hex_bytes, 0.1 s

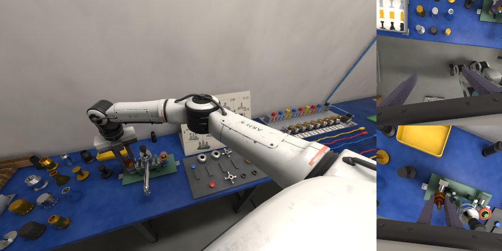R -259 473 316, 0 100 0, 89 0 45, 27. L -436 260 -48, 0 100 0, 87 0 50, 128. Base. Head -30 40. Camera 572, 0 64 77, 100 0 0

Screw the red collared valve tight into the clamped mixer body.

800800800800802ACDD6E800800800800800800000800800800800800
